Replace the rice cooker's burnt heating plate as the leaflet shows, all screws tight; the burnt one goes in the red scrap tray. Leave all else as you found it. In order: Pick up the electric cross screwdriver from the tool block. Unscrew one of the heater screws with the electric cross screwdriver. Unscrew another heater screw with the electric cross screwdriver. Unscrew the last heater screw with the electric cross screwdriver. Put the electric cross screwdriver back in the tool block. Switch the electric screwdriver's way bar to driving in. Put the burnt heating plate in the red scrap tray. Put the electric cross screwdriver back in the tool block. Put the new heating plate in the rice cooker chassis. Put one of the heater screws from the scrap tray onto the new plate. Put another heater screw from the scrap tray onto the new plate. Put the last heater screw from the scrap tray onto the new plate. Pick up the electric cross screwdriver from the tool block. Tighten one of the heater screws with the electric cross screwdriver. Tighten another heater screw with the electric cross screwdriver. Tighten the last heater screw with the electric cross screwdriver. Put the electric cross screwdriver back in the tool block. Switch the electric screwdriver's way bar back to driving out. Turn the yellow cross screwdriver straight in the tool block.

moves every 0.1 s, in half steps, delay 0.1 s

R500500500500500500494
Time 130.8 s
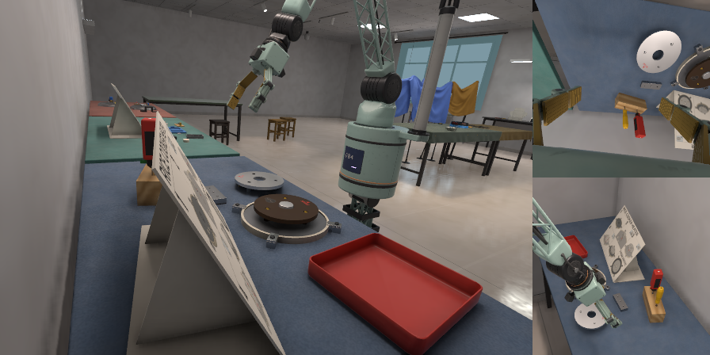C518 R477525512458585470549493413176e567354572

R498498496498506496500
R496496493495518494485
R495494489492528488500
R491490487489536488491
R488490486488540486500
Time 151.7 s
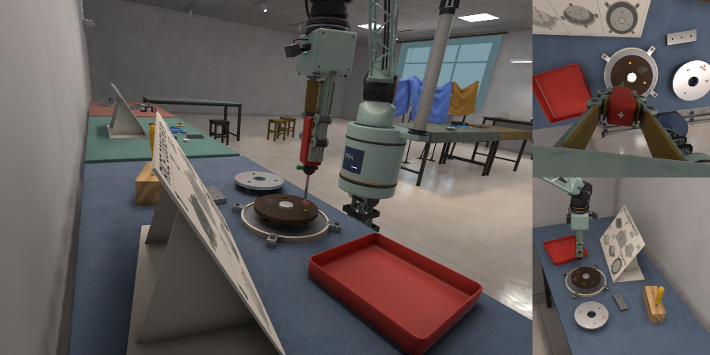C518 R528535415500600500477500597041e575391505

R424494501500502500500
R415502501
R422502502
R448512500
R475520499
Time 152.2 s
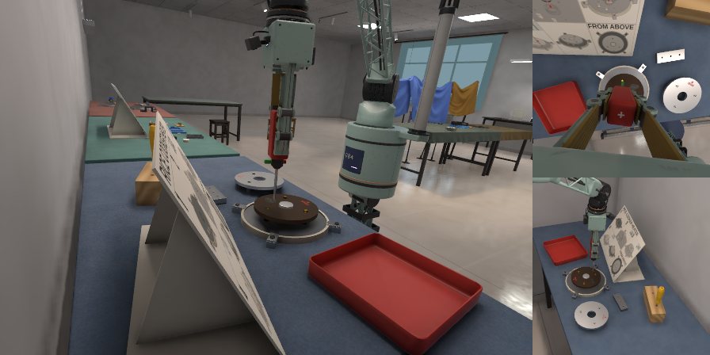C518 R507534416502600501478500598041e564398505

R493514499
R500502500
hold
R500498500
hold
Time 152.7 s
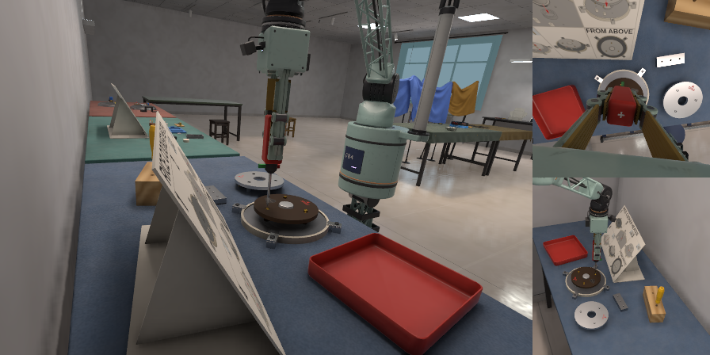C518 R505536415500600500478500598041e563400504

R500506500
R501516502
R501520502
R500514500
R500514500
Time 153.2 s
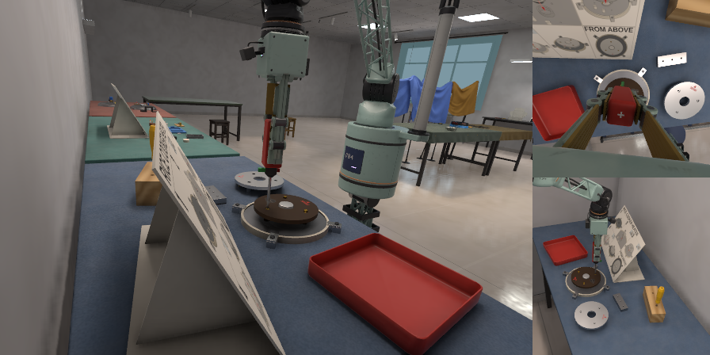C518 R505539416501600500478500598041e562401504

hold
hold
hold
hold
hold
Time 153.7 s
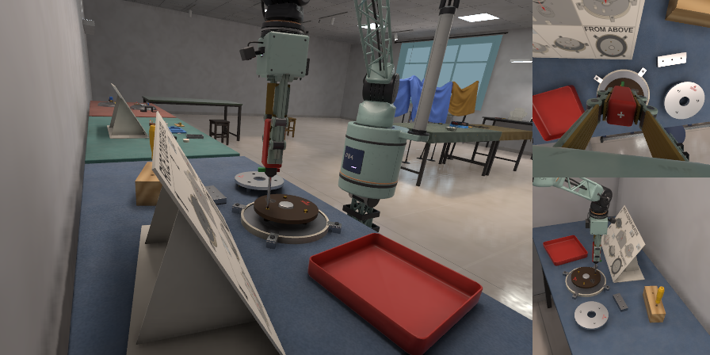C518 R505539416501600500478500598041e562401503

R501512502
hold
hold
R500512500
hold
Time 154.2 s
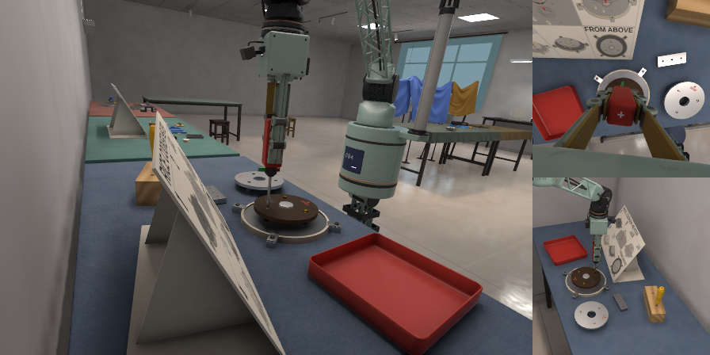C518 R505538416501600500478500598041e562400504

hold
R500512500
hold
hold
R501512502
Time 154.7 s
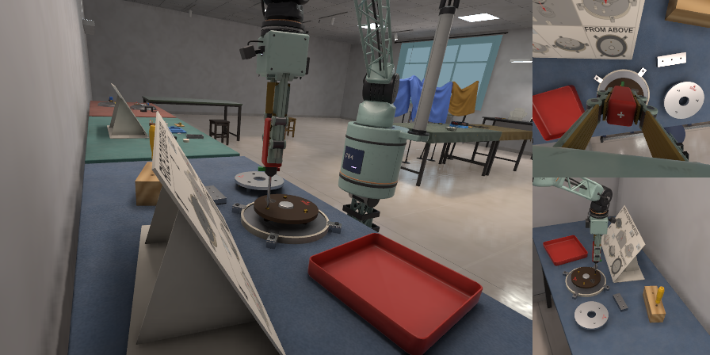C518 R505538415501600500478500598041e562401503

hold
hold
hold
hold
R500512500
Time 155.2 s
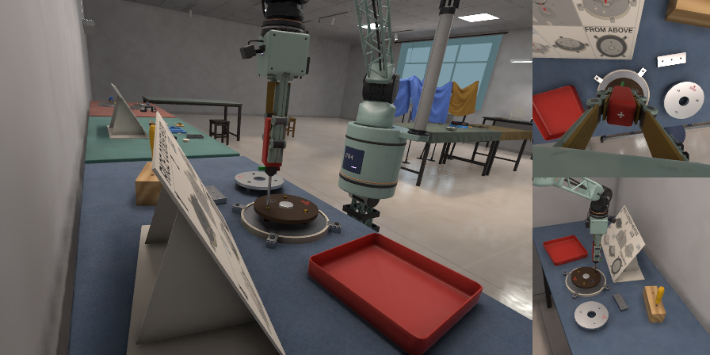C518 R505538416500600500478500598041e562400504

hold
hold
hold
hold
hold
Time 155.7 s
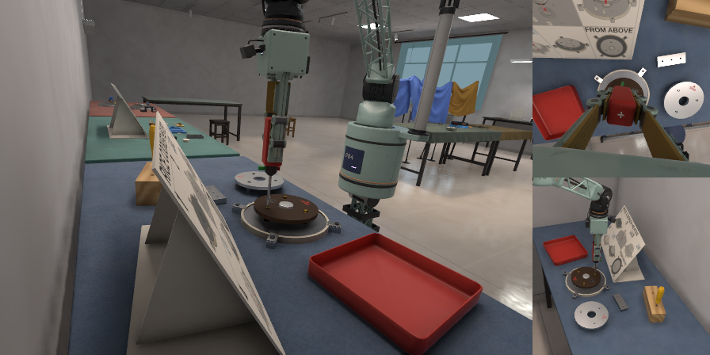C518 R505538416500600500478500598041e562400504

hold
R501512502
hold
hold
R500512500
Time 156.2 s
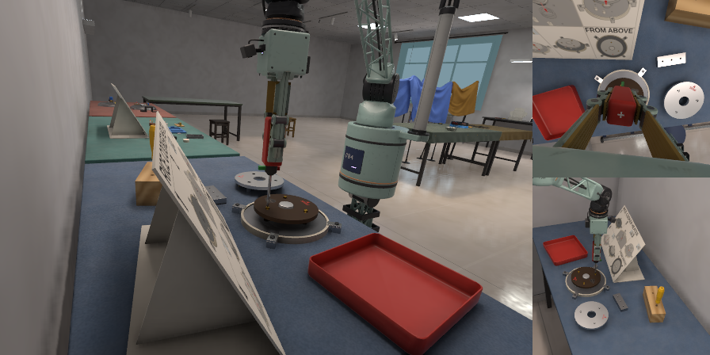C518 R505538416500600500478500598041e563400504

hold
hold
hold
hold
hold
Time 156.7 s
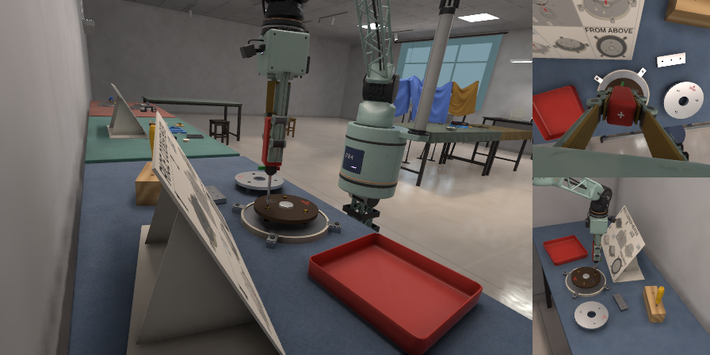C518 R505538416500600500478500598041e563400504

hold
R500498500
R498480501
R491456505
R478440509
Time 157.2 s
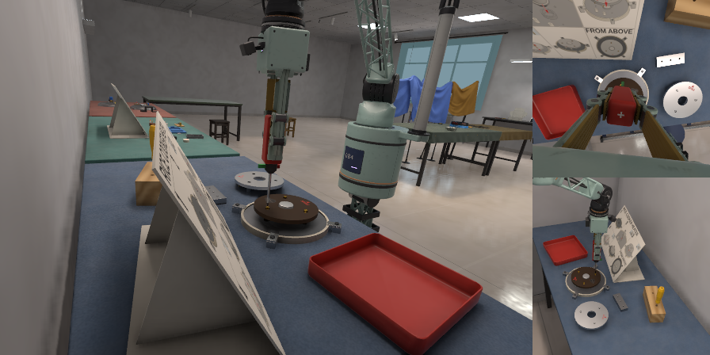C518 R505535416500600500478500598041e563400504

R448458517
R419482526
R403496529
R400496533
R400496533
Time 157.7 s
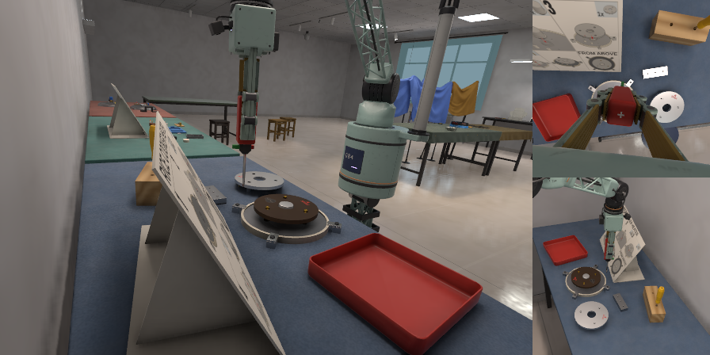C518 R486527422502600501478500598041e554401509

R402496532
R401496530
R402496532
R402498532
R401498530
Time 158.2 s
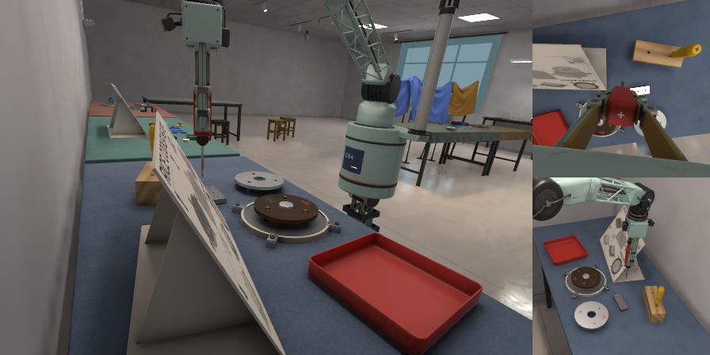C518 R459526431502600500478500598041e538412513

R404500527
R409504524
R415506519
R420508514
R436508510
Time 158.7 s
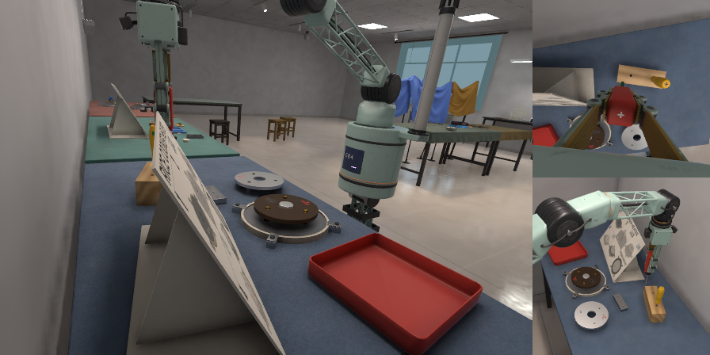C518 R433527438502600500478500598041e522432515

R453508508
R477504503
R493502499
hold
hold
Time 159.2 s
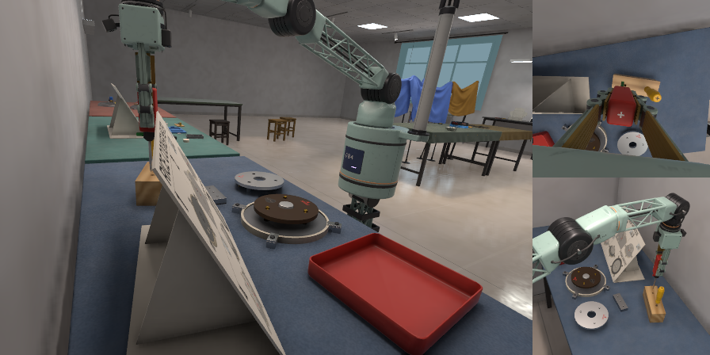C518 R425528439501600500478500598041e515448515

hold
hold
hold
R498504514
R498510528
R498516523
